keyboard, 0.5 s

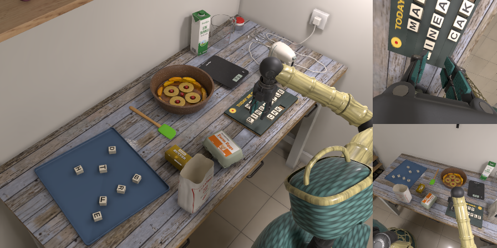R 354 1116 1110, 0 100 0, 79 0 -61, 40. Base. Camera 1217, 3 74 68, 100 -4 0

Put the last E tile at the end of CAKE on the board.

> a109 r9 s58 q9
